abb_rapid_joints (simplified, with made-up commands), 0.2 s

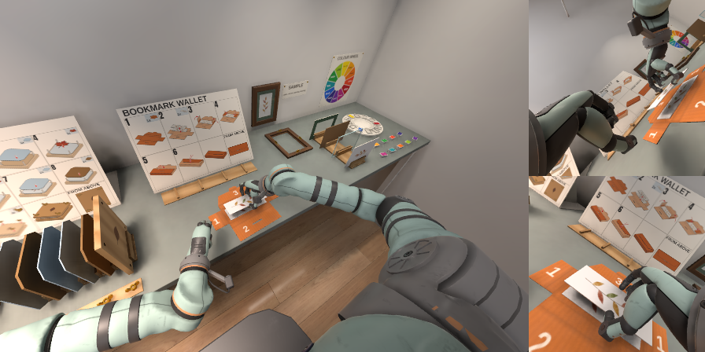R joints 24 56 -30 111 59 -63 65, 484 -236 30, -1 29 -96, 100 5 0, 28, tips 14 13 91, 13 69 92, 5 37 55. L joints 59 23 -93 109 -9 -93 127, 431 -82 68, 65 -30 -70, -63 30 -72, 3, tips 16 -13 104, 16 -27 66, 5 -30 61. Torso joints 251. Base. Camera 126 -47 579, 57 -41 -72, -53 -85 6
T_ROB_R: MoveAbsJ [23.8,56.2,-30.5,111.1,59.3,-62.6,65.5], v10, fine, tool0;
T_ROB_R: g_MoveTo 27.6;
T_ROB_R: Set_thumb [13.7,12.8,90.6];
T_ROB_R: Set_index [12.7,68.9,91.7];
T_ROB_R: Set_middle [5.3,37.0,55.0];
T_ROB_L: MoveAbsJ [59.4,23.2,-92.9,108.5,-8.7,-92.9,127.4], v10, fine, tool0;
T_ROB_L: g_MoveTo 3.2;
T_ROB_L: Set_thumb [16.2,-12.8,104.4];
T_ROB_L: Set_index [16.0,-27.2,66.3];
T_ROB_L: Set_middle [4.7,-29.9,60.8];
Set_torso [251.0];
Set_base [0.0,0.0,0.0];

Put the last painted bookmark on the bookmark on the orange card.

T_ROB_R: MoveAbsJ [23.7,56.0,-30.7,110.6,59.0,-62.2,65.1], v20, fine, tool0;
T_ROB_R: g_MoveTo 12.8;
T_ROB_R: Set_thumb [13.4,16.8,89.7];
T_ROB_R: Set_index [13.1,64.2,90.8];
T_ROB_R: Set_middle [5.3,37.0,54.9];
T_ROB_L: MoveAbsJ [59.7,23.0,-92.8,107.6,-8.8,-92.1,127.5], v20, fine, tool0;
T_ROB_L: g_MoveTo 2.7;
T_ROB_L: Set_thumb [16.1,-12.3,104.2];
T_ROB_L: Set_index [16.0,-27.0,66.6];
T_ROB_L: Set_middle [4.7,-29.4,61.0];
Set_base [0.0,-0.2,0.0];
